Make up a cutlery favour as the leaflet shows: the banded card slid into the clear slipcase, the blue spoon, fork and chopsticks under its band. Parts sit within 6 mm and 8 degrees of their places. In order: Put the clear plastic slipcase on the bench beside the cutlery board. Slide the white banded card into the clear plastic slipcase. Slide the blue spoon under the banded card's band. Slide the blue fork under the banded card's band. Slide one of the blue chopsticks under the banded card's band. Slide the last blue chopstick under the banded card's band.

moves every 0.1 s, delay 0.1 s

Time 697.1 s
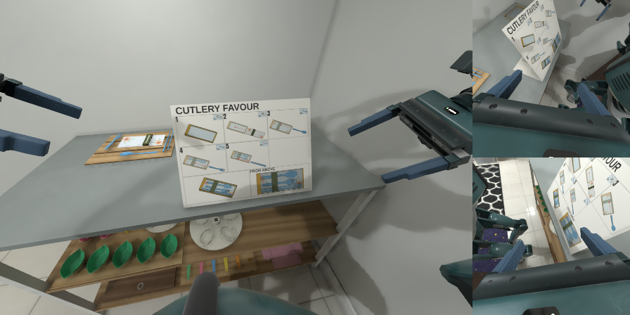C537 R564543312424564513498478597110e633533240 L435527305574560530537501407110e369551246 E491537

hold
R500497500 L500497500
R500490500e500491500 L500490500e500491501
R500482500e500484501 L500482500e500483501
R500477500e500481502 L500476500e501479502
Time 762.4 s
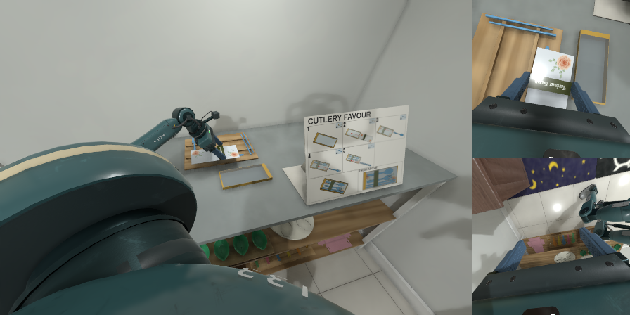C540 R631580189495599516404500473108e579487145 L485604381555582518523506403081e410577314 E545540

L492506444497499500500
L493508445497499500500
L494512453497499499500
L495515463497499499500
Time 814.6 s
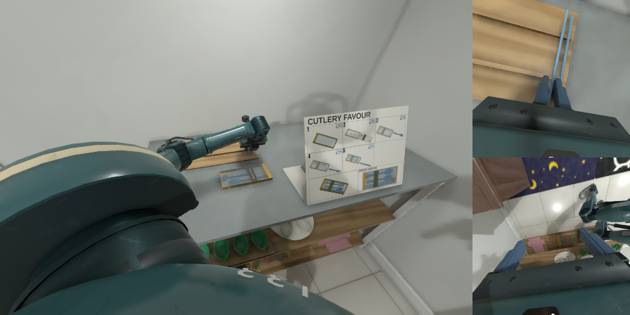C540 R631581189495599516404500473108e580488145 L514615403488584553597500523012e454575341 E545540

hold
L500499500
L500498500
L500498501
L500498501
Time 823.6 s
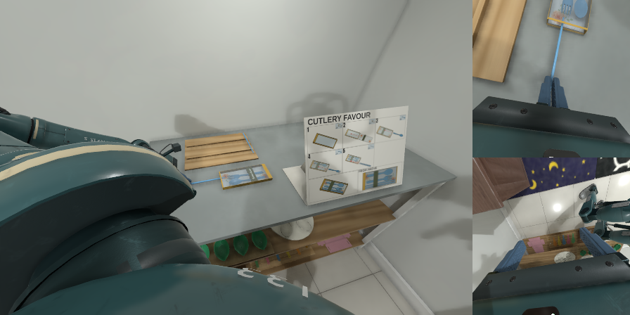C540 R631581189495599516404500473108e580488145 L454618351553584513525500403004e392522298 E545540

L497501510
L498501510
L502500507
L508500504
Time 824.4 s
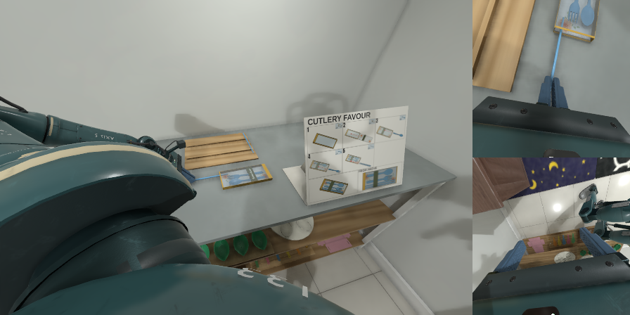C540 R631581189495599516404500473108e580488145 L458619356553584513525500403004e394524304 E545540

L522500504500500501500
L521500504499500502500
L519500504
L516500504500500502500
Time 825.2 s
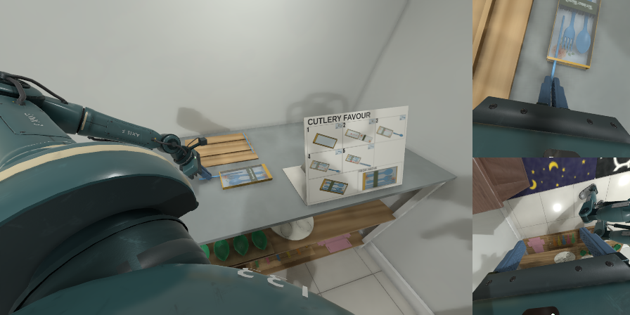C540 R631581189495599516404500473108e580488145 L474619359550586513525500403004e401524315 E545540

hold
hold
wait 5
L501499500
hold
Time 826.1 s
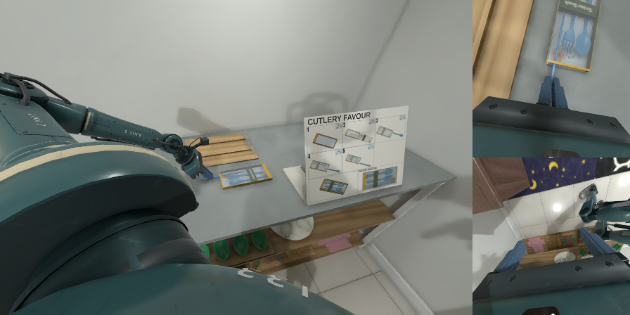C540 R631581189495599516404500473108e580488145 L475619360550586513525500403004e401525316 E545540

L501500501
L502500501
L504500501
L505500501
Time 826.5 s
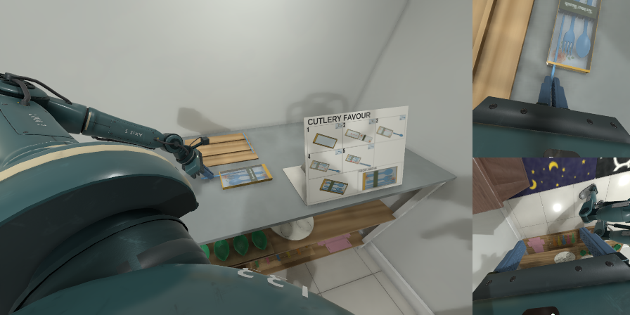C540 R631581189495599516404500473108e580488145 L475619360550586513525500403004e401525316 E545540

L506500501
L506500502
L507500502
L507500502
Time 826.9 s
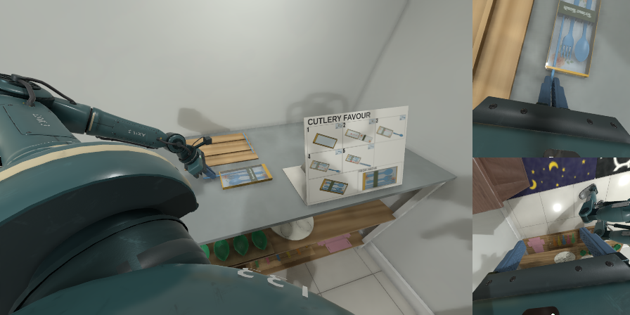C540 R631581189495599516404500473108e580488145 L478619361550586513525500403004e402526318 E545540

L506500501
L503500501
hold
hold
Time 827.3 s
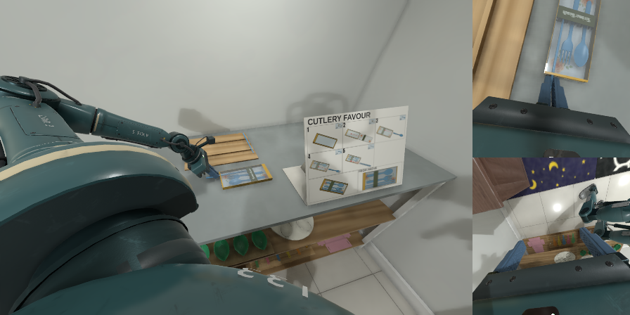C540 R631581189495599516404500473108e580488145 L480619361550586513525500403004e403527319 E545540

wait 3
L501500500500500500513
hold
L500500500
hold
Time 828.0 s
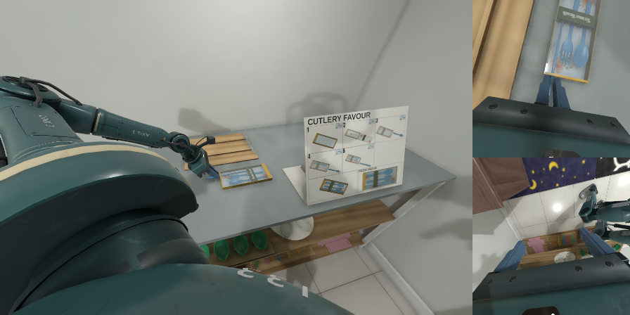C540 R631581189495599516404500473108e580488145 L480619362550586513525500403013e403527319 E545540

L500498500
L500494500e497501496
L500487501
L501480502499502501500
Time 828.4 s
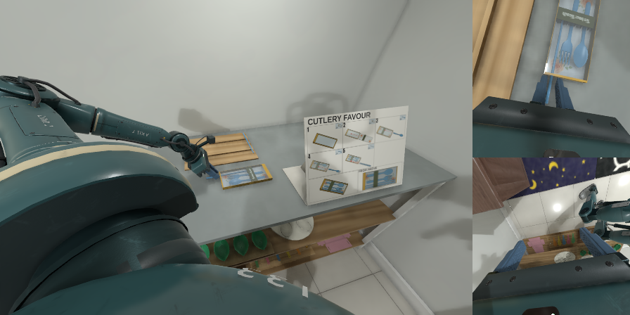C540 R631581188495599516404500473108e580488145 L480617361550586513525500403017e402527319 E545540

L504479506499505504512
L507484512499509507500
L509490517499512508500
L510493521499515510500
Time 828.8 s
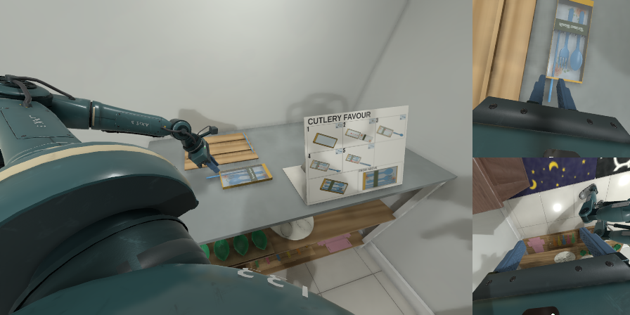C540 R631580189495599516404500473108e580488145 L481609364546589508518500402028e403527319 E545540

L510496522499516511500
L511498523500516511500
L510498523501516511500
L510498523502516512500
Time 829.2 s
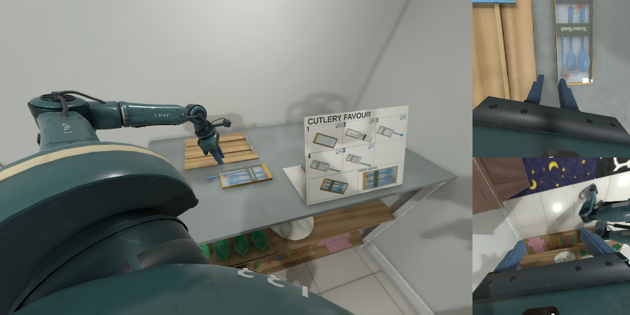C540 R631580189495599516404500473108e580488145 L486607373533595498495500400029e410538329 E545540

L510499523503516512500
L510499523503516511500
L510499524504515511500
L510499524504516511500
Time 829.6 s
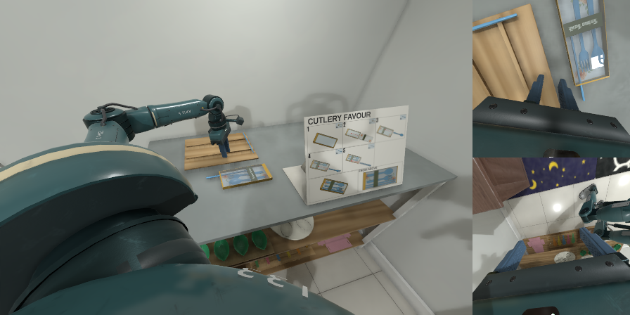C540 R631581189495599516404500473108e580488145 L490607383516599495471500404029e424549338 E545540

L510500524505516510500
L511500525506516510500e532503512
L511500526507515510500
L511500526507516509500
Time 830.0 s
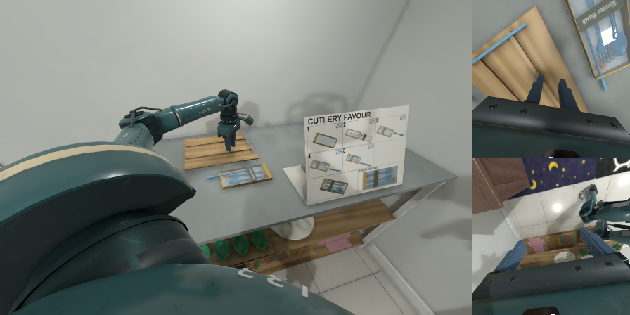C540 R631580189495599516404500473108e580488145 L495606394500600500449500414029e438553344 E545540

L511501525507516509500
L511501526508516509500
L511501527509516508500
L512501527509516507500
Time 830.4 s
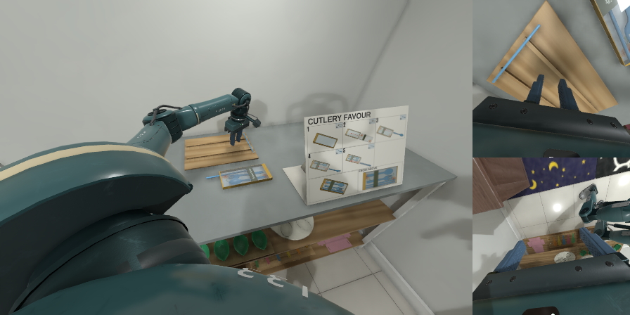C540 R631581189495599516404500473108e580488145 L499607405488599511431500428029e451553348 E545540

L512501526509516506500
L513501527510516506500
L513502527510516506500
L514502528511516505500
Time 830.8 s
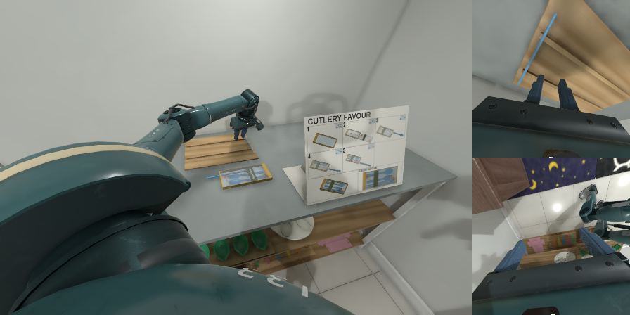C540 R631581189495599516404500473108e580488145 L504607416483595527415500447029e460553349 E545540

L513503527511515504500
L513503525510515504500
L511503521509513503500
L508502515507509501500
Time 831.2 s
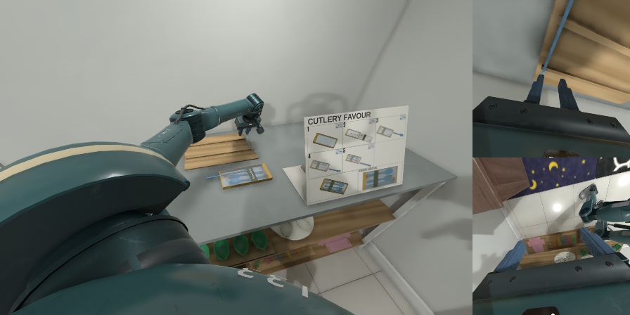C540 R631581189495599516404500473108e580488145 L510608428484588545405500467029e467553348 E545540

L504502509504505501500
hold
hold
hold
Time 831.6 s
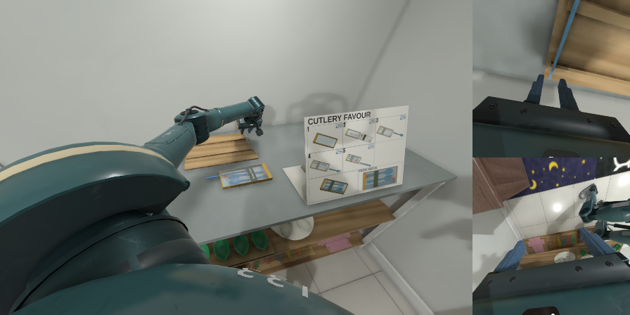C540 R631581189495599516404500473108e580488145 L512609432487585552403500476029e469554348 E545540

hold
hold
L500501500500500499490
L500503500
L500505500
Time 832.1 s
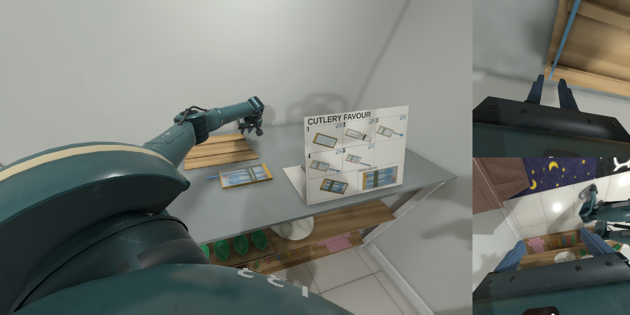C540 R631581189495599516404500473108e580488145 L512609432488585552403500476024e469554348 E545540

L500506500
L500506500
L500506500
L500506500
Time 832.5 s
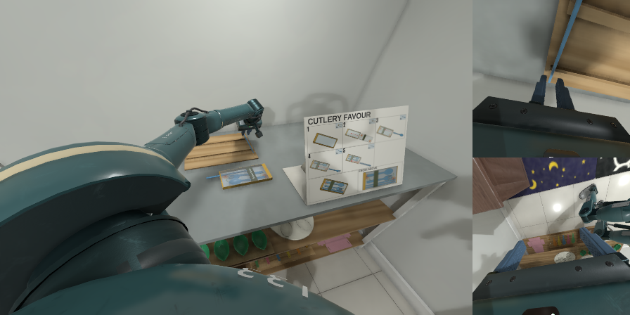C540 R631581189495599516404500473108e580488145 L512611432488585552403501476019e469555348 E545540

L500506500
L500505500
L500505500
L500504500500499500500
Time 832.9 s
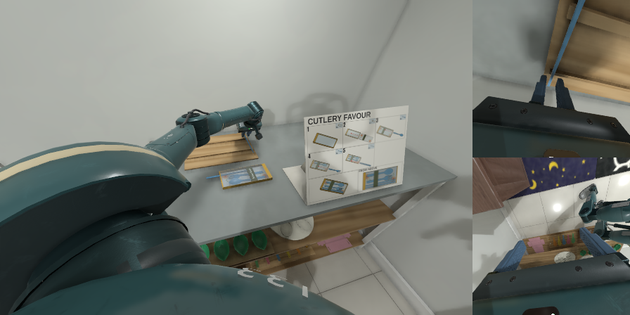C540 R631581189495599516404500473108e580488145 L512614432488585552403501476019e470556348 E545540

L499504500
L499503500
L500503500
L500502500
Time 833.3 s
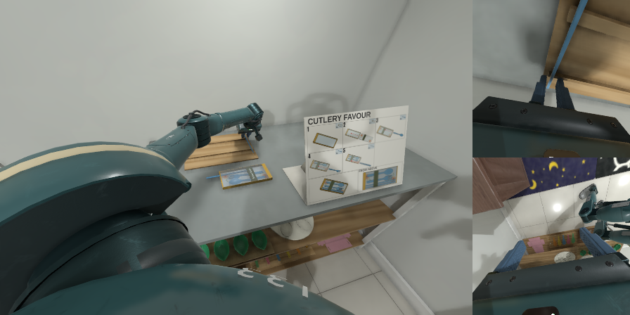C540 R631581189495599516404500473108e580488145 L512615432487585552403501475019e470557348 E545540

L500503500
L500503501
L500500500
hold
hold
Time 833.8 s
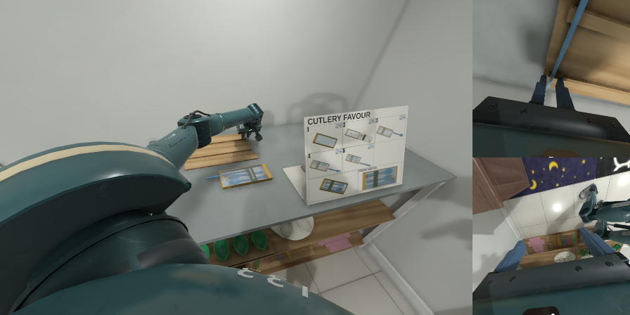C540 R631581189495599516404500473108e580488145 L512615432487585552403500475019e471557348 E545540

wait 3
L500502500
L500503500
hold
L500503500500500500480
hold
hold
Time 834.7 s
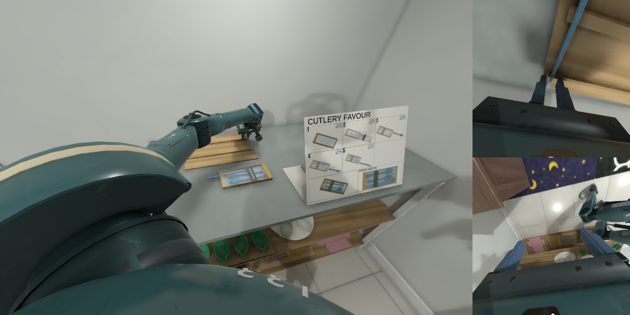C540 R631581189495599516404500473108e580488145 L512615432487585552403501475020e471557348 E545540

hold
hold
hold
hold
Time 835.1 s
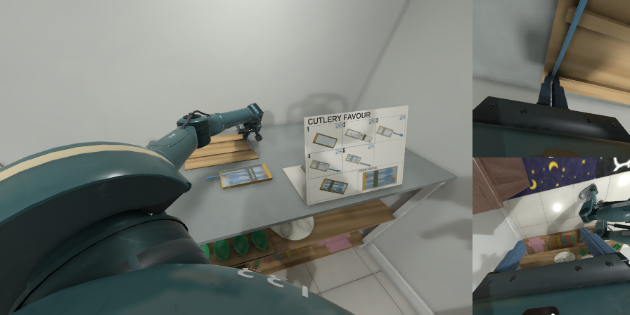C540 R631581189495599516404500473108e580488145 L512615432487585552403501475004e470557348 E545540

hold
L501497500
L500491500
L498481498500498500500
L496477493499495500500
L492480485498490499500
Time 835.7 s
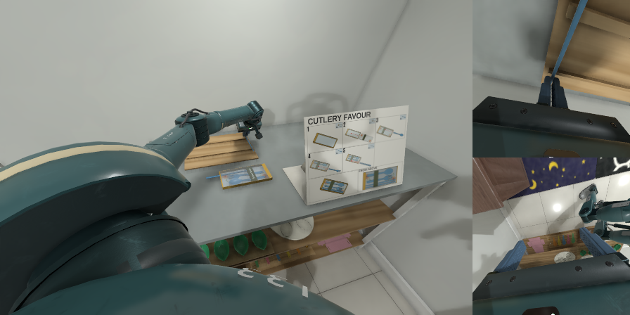C540 R631581189495599516404500473108e580488145 L512612432487585552403501475004e469555348 E545540

L488486478498486499500
L486492473497483499500
L485495470496481499500
L484497469496480499500
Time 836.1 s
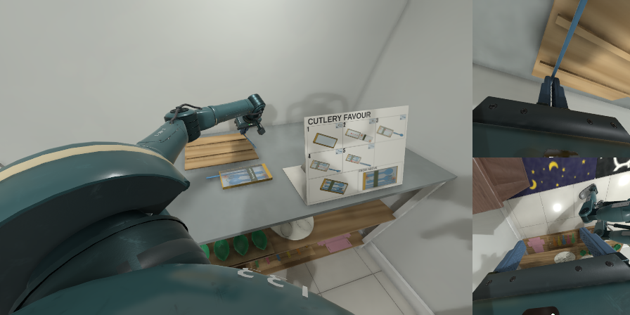C540 R631581189495599516404500473108e580488145 L508605423479586546410501457004e462553349 E545540

L484498469497480498500
L485499469497481498500
L485499469497481498500
L486500469497481498500
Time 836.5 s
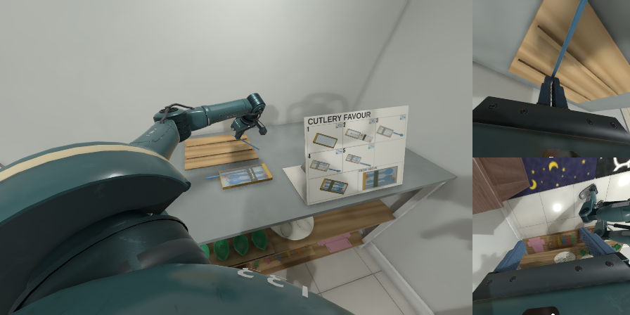C540 R631581189495599516404500473108e580488145 L501604410470589535425501433004e455553348 E545540

L486501469497480498500
L486501469497480497500
L486501469498481497500
L486501469498481497500
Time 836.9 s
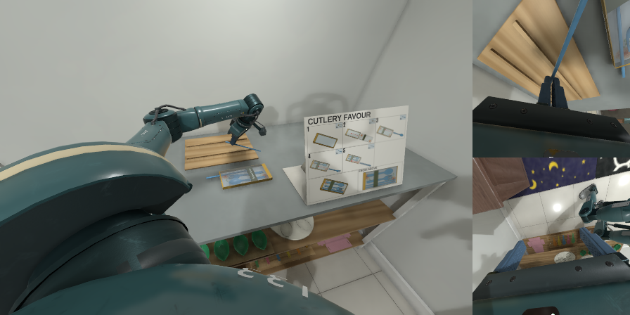C540 R631581189495599516404500473108e580488145 L495603397465591523447501415004e449553347 E545540

L486501469498480497500
L487502469498480497500
L487503469498481497500
L487503469498481497500
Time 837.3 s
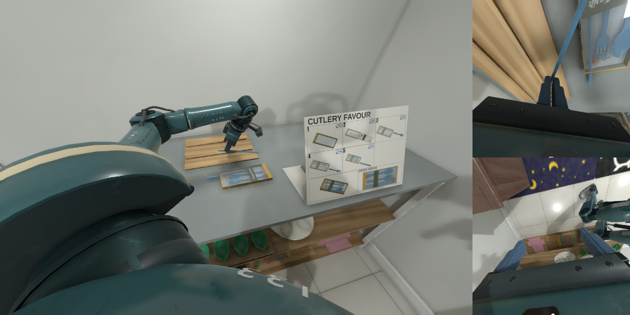C540 R631581189495599516404500473108e580488145 L489604384464593511473501404004e441553345 E545540

L487504470499481497500
L487505470499481497500
L488505470500481497500
L489506473500482497500
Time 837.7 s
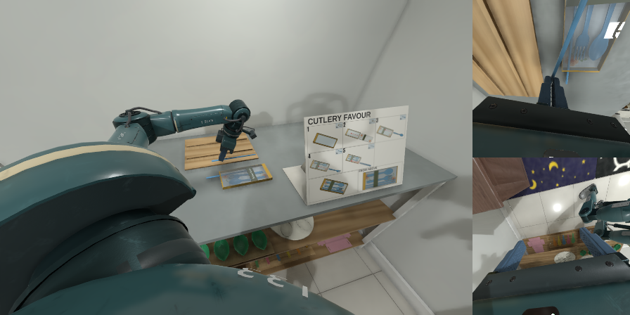C540 R631581189495599516404500473108e580488145 L484605371467594501501501400004e432552342 E545540

L491508477500485497500
L493508484499490498500
L496507491500494499500
L499504496
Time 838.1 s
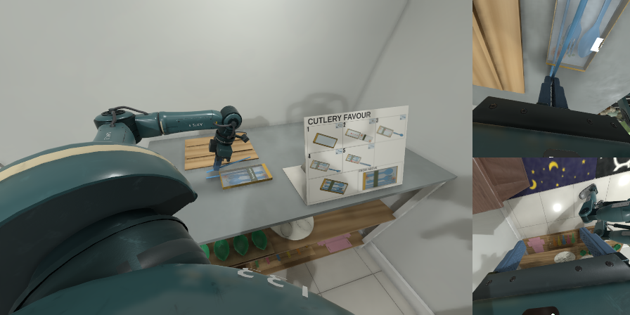C540 R631581189495599516404500473108e580488145 L480608361471596494523501403004e425550339 E545540

hold
hold
hold
hold
L490501498499500502500
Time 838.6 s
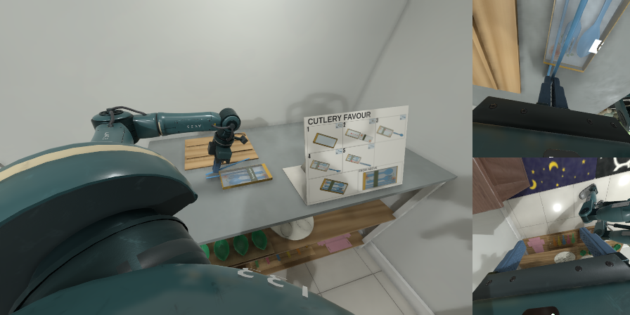C540 R631581189495599516404500473108e580488145 L479609360472596494525501403004e424550338 E545540

L478502496499500504500
L464503492498500505500
L454503490498500507500
L449504489498500508500
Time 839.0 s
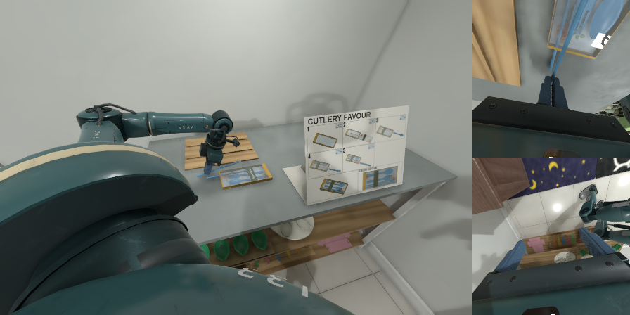C540 R631581189495599516404500473108e580488145 L468610358466594492525500403004e419547336 E545540

L449504488498500508500
L450504488498500508500
L450504489498500508500
L454506490498499507500
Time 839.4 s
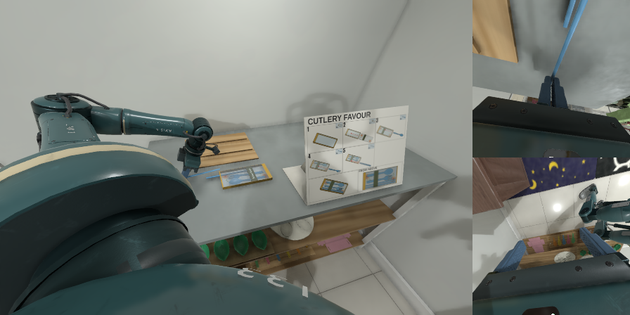C540 R631581189495599516404500473108e580488145 L446612353455589489524501403004e409537328 E545540

L461508491498500506500
L476512495
L490514498
L502510501
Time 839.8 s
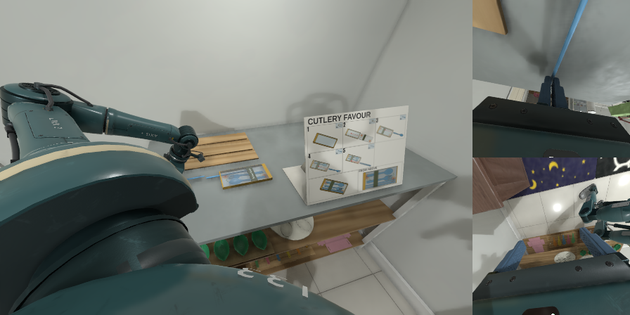C540 R631581189495599516404500473108e580488145 L432616350449585487524500403004e405531323 E545540

L509505502
L512501503
L513500504
L514500504
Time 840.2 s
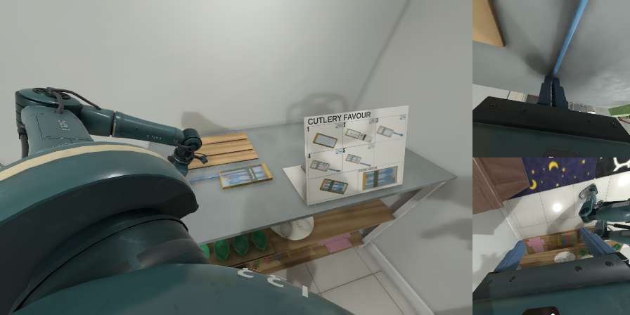C540 R631581189495599516404500473108e580488145 L436618350449585487524500403004e407533325 E545540

L515500504
L515500504
L515500504
L515500504
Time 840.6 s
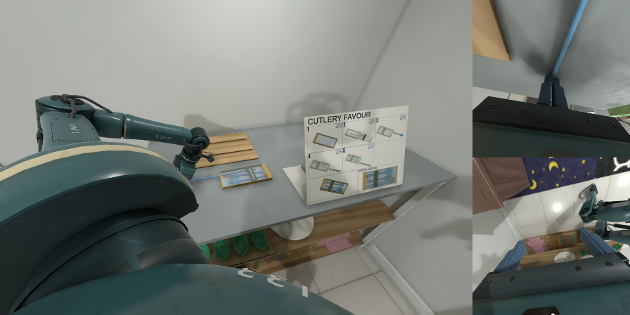C540 R631581189495599516404500473108e580488145 L442618352449585487524500403004e409538328 E545540

L515500504
L514500503
L512500503
L508500502
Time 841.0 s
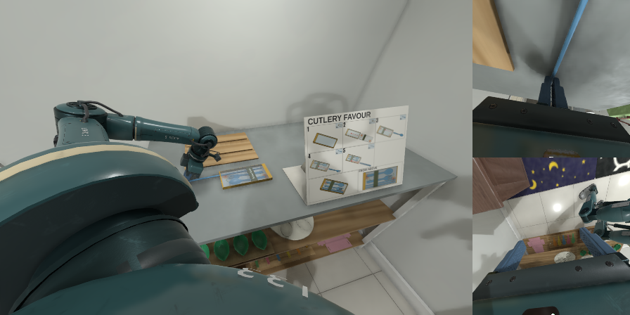C540 R631581189495599516404500473108e580488145 L448618354449585487524500403004e413542331 E545540

L505500501
hold
hold
L499500500
L498500499
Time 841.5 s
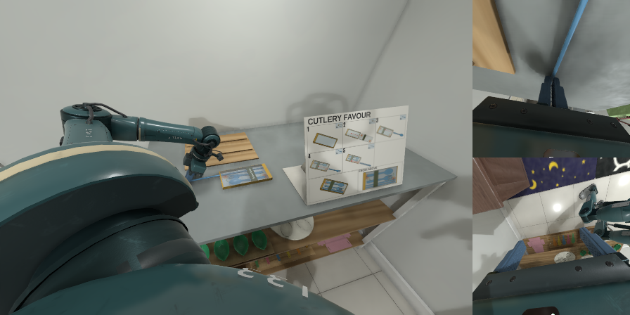C540 R631581189495599516404500473108e580488145 L450618354449585488524500403004e414544332 E545540

L497501499
L497500499
L497500502
L498500505
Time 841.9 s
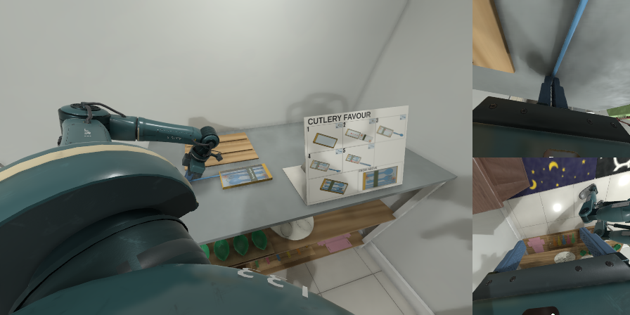C540 R631581189495599516404500473108e580488145 L449618354449585488524500403004e414543332 E545540

L498500506
L500499506
L504499505
L509500503
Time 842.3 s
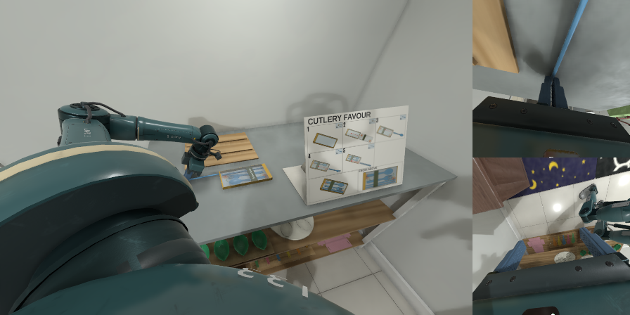C540 R631581189495599516404500473108e580488145 L448618356449585487525500403004e414543332 E545540

L516500504500500501500
L523500506
L526500507
L525501506500500501500
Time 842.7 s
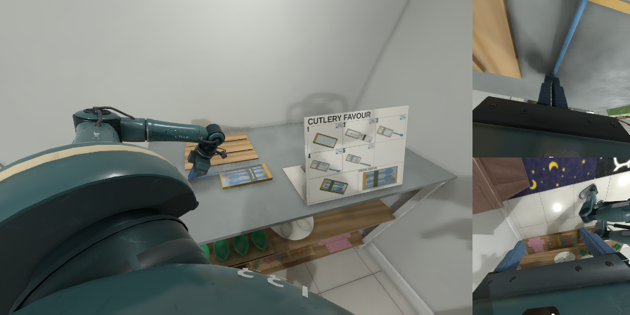C540 R631581189495599516404500473108e580488145 L455618358449585487525500403004e418548335 E545540

L524500505500500502500
L523499505499500502500e521511510
L521499505499500502500
L518500504
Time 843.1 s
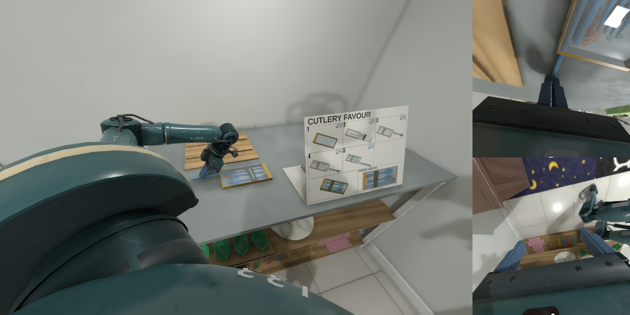C540 R631581189495599516404500473108e580488145 L465618360447584487525500403004e427555339 E545540

L515501503500500501500
L512500503
L507500502e509499504
L504500501e505496503
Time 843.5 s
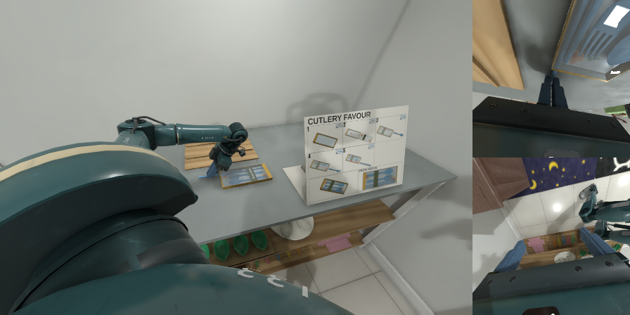C540 R631581189495599516404500473108e580488145 L472618362446583486525500403004e434558341 E545540

L502500501e503497502
hold
hold
hold
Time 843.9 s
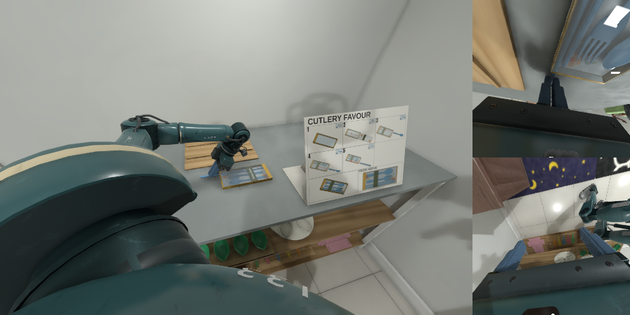C540 R631581189495599516404500473108e580488145 L473618362445583486525500403004e435557342 E545540

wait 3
L501501500
hold
L502501501
L503500501
L504500501e506497503
L505500501500500501500e507495504
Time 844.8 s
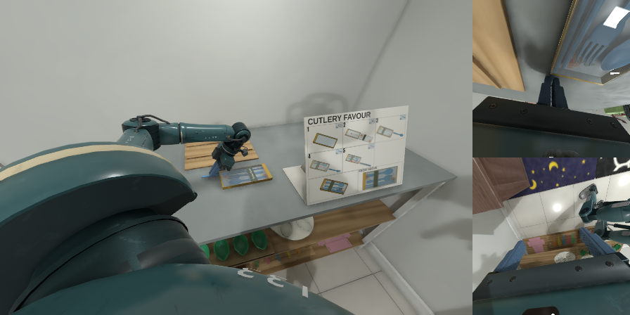C540 R631581189495599516404500473108e580488145 L474618363446583486525500403004e436557343 E545540

L506500501
L506500501
L504500501
L503500501
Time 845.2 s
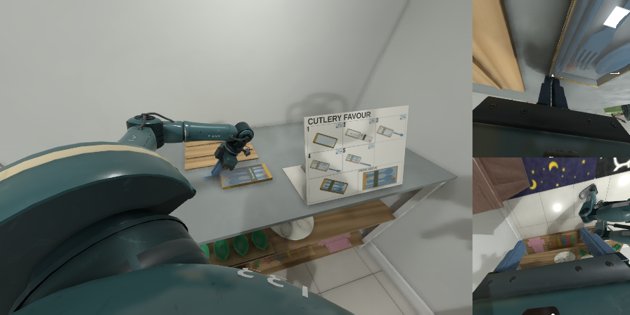C540 R631581189495599516404500473108e580488145 L477618363445582486525501403004e438556344 E545540

hold
hold
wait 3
L500501500500500500513
hold
